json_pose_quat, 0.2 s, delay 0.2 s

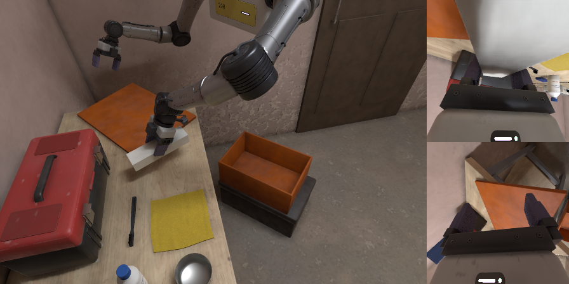R 455 -511 1026, 57 7 -82, -81 -13 -57, 94. L 550 82 982, 46 -12 -88, 12 99 -8, 56. Base. Camera 777 727 1629, -42 -57 -71, -76 65 -6
{"right": {"position": [0.455, -0.511, 1.026], "rotation": [0.222, -0.726, 0.619, -0.201], "gripper": 0.094}, "left": {"position": [0.550, 0.082, 0.982], "rotation": [0.240, 0.047, 0.968, -0.053], "gripper": 0.056}, "base": [0.000, 0.000, 0.000]}

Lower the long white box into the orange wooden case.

{"right": {"position": [0.454, -0.511, 1.026], "rotation": [0.221, -0.726, 0.619, -0.201]}, "left": {"position": [0.485, 0.071, 0.990], "rotation": [0.161, -0.148, 0.974, -0.053], "gripper": 0.043}}
